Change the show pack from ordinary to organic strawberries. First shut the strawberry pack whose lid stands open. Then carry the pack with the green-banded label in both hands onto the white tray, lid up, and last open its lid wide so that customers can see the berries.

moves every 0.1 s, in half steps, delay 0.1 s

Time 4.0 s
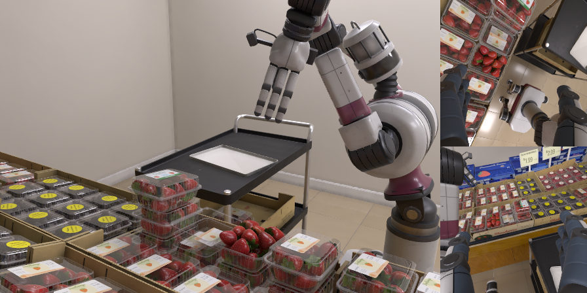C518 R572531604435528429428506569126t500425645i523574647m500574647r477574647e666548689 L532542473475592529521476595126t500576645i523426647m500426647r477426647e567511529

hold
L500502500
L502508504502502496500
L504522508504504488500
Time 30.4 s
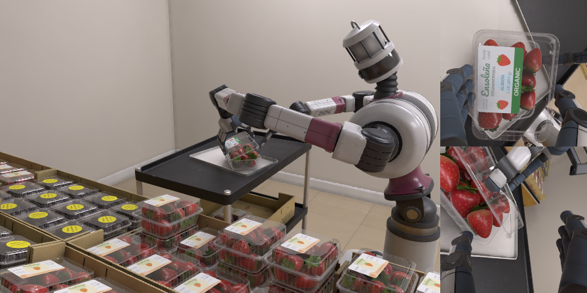C518 R533616667408535482462412527126t500428647i523574646m500574647r477574647e663590698 L518620644530588537590461518114t500566646i523435647m500435647r477434647e529567548

R498462500t500496498 L494494498504500490500
R496464498
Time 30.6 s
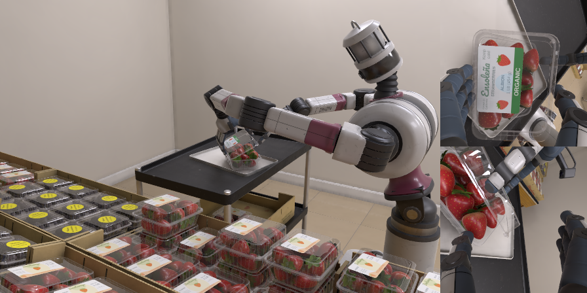C518 R533612667408534482462412527126t500429647i523574646m500574646r477574647e664588698 L517620644537585539587454518114t500566646i523435647m500435647r477434647e529569549

R486470496 L500498500500500500500
R474480495t500498499
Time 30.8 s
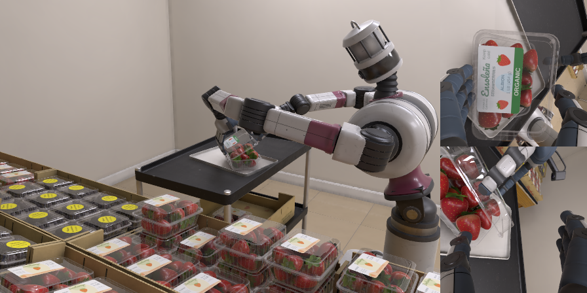C518 R533608666408535482462412527126t500426646i523574646m500574646r477574647e663585698 L517619644538584539586453517114t500566646i523435647m500435647r477434647e529570549

R464488493e464502495
R466490493
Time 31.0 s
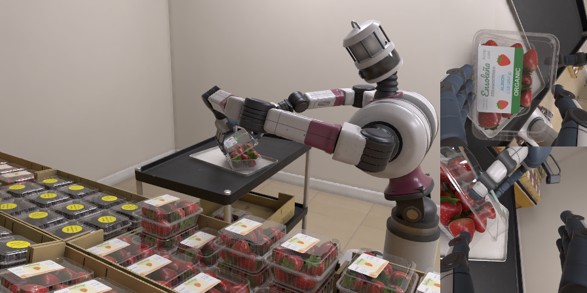C518 R530606666408535482461412527126t500425645i523574646m500574647r477574647e661584698 L517619644538584539586453517114t500566646i523435647m500435647r477434647e529570549

R480494497
hold
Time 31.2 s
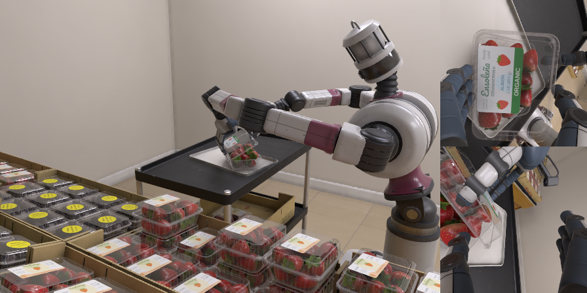C518 R526605665408535482461412527126t500425645i523574646m500574646r477574647e657585697 L517619644538584539586453517114t500566646i523435647m500435647r477434647e529570549

hold
R500500500
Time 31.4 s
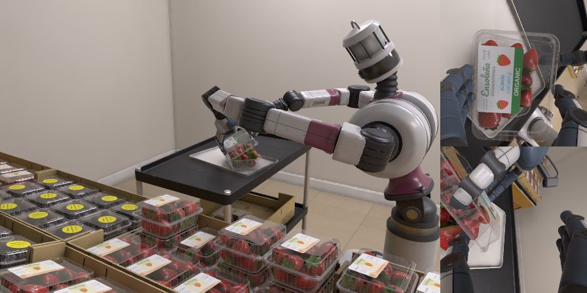C518 R526604665408535482462412527126t500425645i523574646m500574646r477574647e656584697 L517619644538584539586453517114t500566646i523435647m500435647r477434647e529570549

L500502500t500478503i500514502m500515503r500511502
Lt500493502i500505501m500505501r500504501
L500500500t500501500i500499500m500499500r500499500
Lt500502500i500498500m500498500r500498500
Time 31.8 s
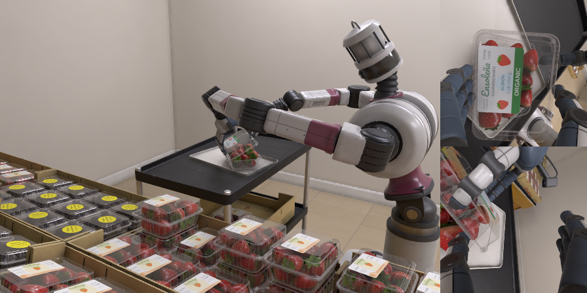C518 R526605665408534482462412527126t500424645i523574646m500574647r477574647e656584697 L517620644538584539587453517117t500568645i523434647m500434647r477433647e529570549

Lt500502500i500496500m500496500r500496500
Lt500503500i500496500m500496500r500496500
Lt500506500i500494500m500494500r500495500
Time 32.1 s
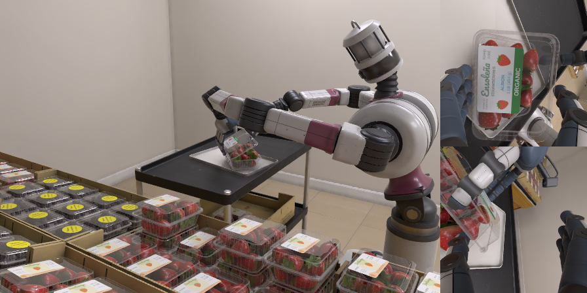C518 R526605665408534482462412527126t500424645i523574646m500574646r477574647e656585697 L517619644538584539587453517121t500570645i523431647m500431647r477431646e529570549

hold
hold
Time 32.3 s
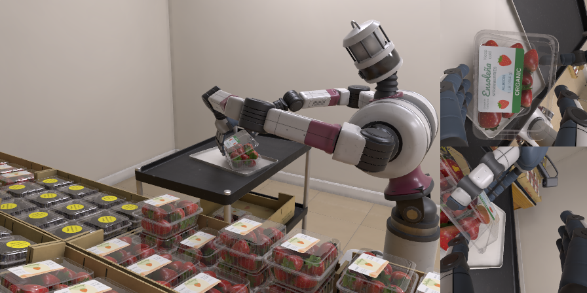C518 R526605665408534482462412527126t500424645i523574646m500574647r477574647e656585697 L517620644538584539587453517126t500574645i523428647m500427646r477427646e529570549

hold
hold
hold
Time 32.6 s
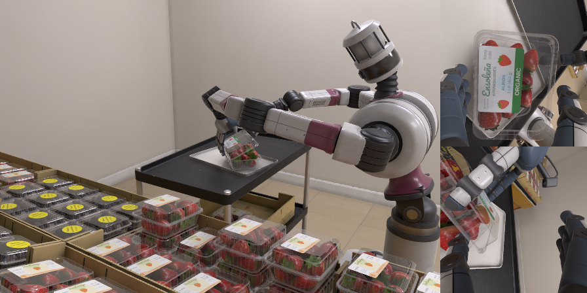C518 R526605665408534482462412527126t500424645i523574646m500574646r477574647e656585697 L517620644538584539587453517126t500576645i523426647m500426646r477426646e529570549

L498494498
L488470486
R498496500 L477444471
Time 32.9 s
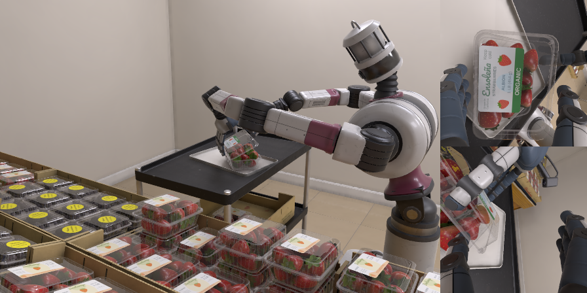C518 R526605665408534482462412527126t500424645i523574646m500574646r477574647e656585697 L517619644538584539587453517126t500576645i523426647m500426646r477426646e529570549

R484474496 L483432450e489468456
R468452493 L498432432e480464427
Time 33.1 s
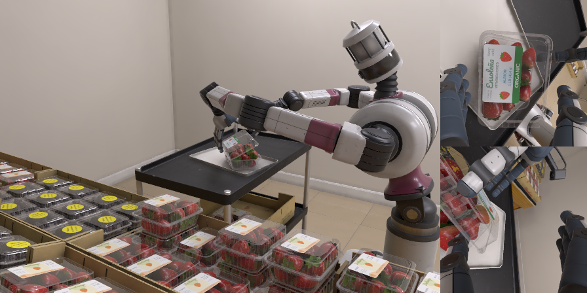C518 R525604665408534482462412527126t500424645i523574646m500574647r477574647e656584697 L515614641538584539587453517126t500576645i523426647m500426647r477426646e529567547

R454446487 L516438412e477462399
R448450487 L529442397
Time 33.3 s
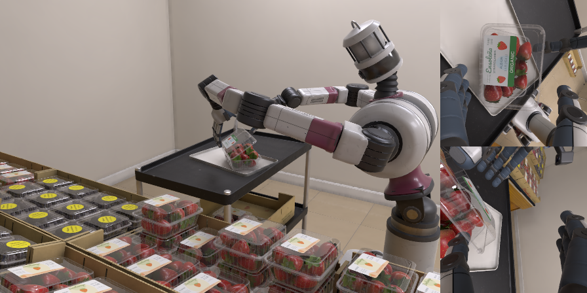C518 R522599664408534482462412527126t500424645i523574646m500574647r477574647e652582696 L514606634537584539587453517126t500576645i523426647m500426647r477426646e527563540

R442458488 L535442391
R438466488 L537444391
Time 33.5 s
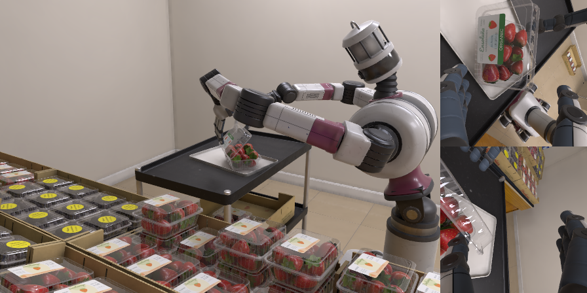C518 R517594663408535482461412527126t500424645i523574646m500574647r477574647e647579695 L517600624537584540587453518126t500576645i523426647m500426647r477426646e525559527

R432476488 L535446393
R430482488 L533450401e510488406
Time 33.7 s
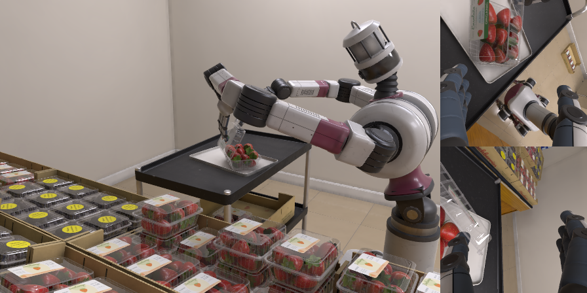C518 R510591662408535481461412527126t500424645i523574646m500574647r477574647e640576692 L521594612537584540587454518126t500576645i523426647m500426647r477426646e525555514

R430490486 L522468435
R430498486
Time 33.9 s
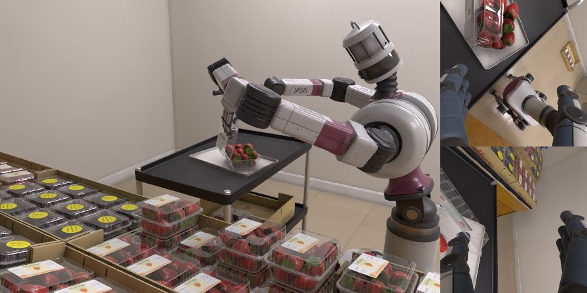C518 R502588660408535481461412527126t500424645i523574646m500574647r477574647e633575689 L524588601537584540587454518126t500576645i523426647m500426647r477426646e526553503

R428510490
R430518490 L500502502
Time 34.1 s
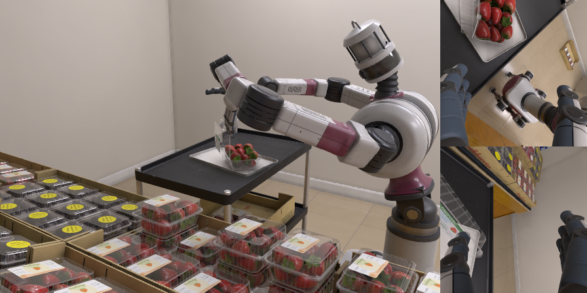C518 R495588658408535481461412527126t500424645i523574646m500574647r477574647e626575685 L525587598537584540587453518126t500576645i523426647m500426647r477426646e527553500

R434526486e439530458
R442532488e447534457
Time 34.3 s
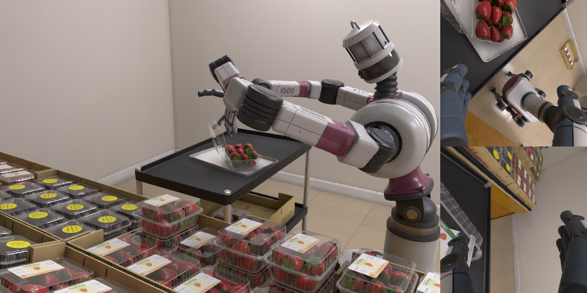C518 R487590657408535481461412527126t500424645i523574646m500574647r477574647e619576680 L525587598538584539587453518126t500576645i523426647m500426647r477426646e526553500

R464526495e467522473
R488508500e490504490
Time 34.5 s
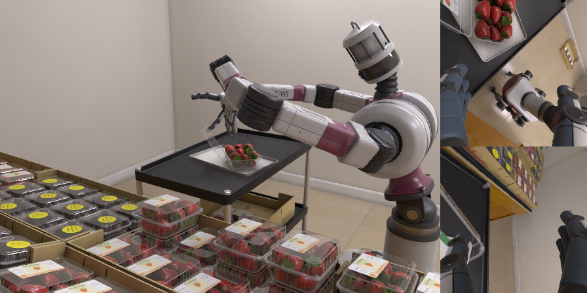C518 R481594656408535481461412527126t500424645i523574646m500574647r477574647e613580675 L525587598538584539587453517126t500576645i523426647m500426647r477426646e526554501

hold
hold
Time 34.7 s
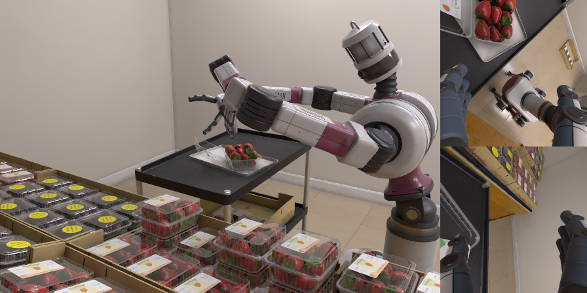C518 R479594656408535482461412527126t500424645i523574646m500574647r477574647e612581674 L525587598538584539587453517126t500576645i523426647m500426647r477426646e526553501

hold
hold
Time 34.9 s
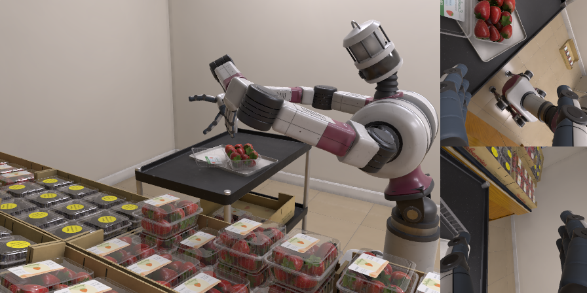C518 R479594656408534482462412527126t500424645i523574646m500574647r477574647e612581674 L526587598538584539587453517126t500576645i523426647m500426647r477426646e526553501

R518480504
R538462507
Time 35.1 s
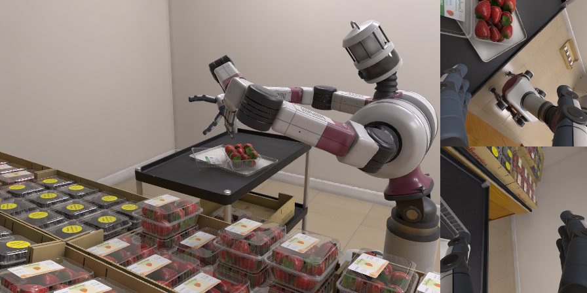C518 R479595656408534482462412527126t500424645i523574646m500574647r477574647e612581674 L525587598538584539587453517126t500576645i523426647m500426647r477426646e526553501

R560450512
R576450514
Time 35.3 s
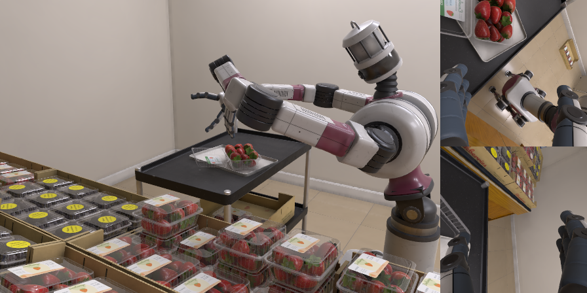C518 R483591657408534482462412527126t500424645i523574646m500574647r477574647e615578677 L525587598538584539587453517126t500576645i523426647m500426647r477426646e526553501

R587452518e579474550
R590456518e581480546
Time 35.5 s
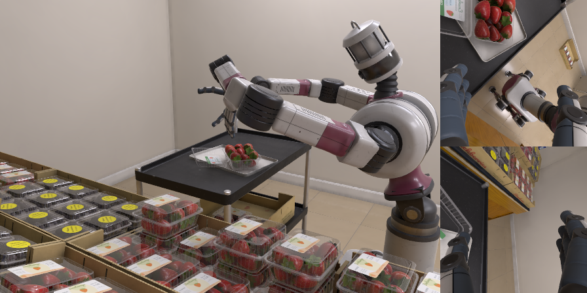C518 R491585658408534482462412527126t500424645i523574646m500574647r477574647e622573682 L525587598538584539586453517126t500576645i523426647m500426647r477426646e526553501

R592456518e583484542
R590458518
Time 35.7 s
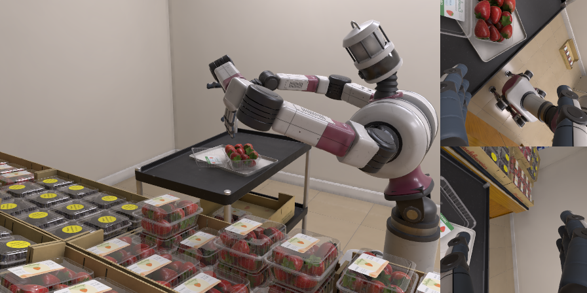C518 R500581660408534482462412527126t500424645i523574646m500574647r477574647e631571687 L525587598538584539586453517126t500576645i523426647m500426647r477426646e526554501

R576466514
R558472510
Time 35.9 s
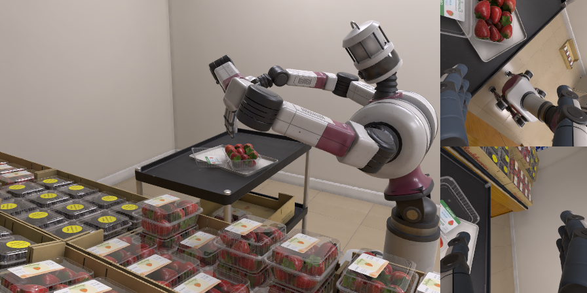C518 R510576662408534482462412527126t500424645i523574646m500574647r477574647e640570691 L525587598538584539586453517126t500576645i523426647m500426647r477426646e526554501

R532484505
R512494502
